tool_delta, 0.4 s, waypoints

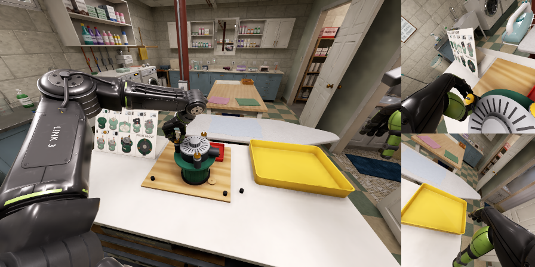R 469 215 289, 0 100 -1, 50 1 87, 96, tips 15 -12 123, 21 106 124, 4 106 125, -13 107 122, -28 104 102. L -104 346 477, -1 100 -1, 87 0 -49, 17, tips 18 -32 124, 24 -65 125, 6 -62 124, -10 -41 57, -21 -40 52. Base. Camera 1424, 0 55 84, 100 0 0

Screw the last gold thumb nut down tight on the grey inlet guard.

R502500500500500500500 L501501503499500601485t500482494i499509497m500507497r499498499l500499499 B500500500
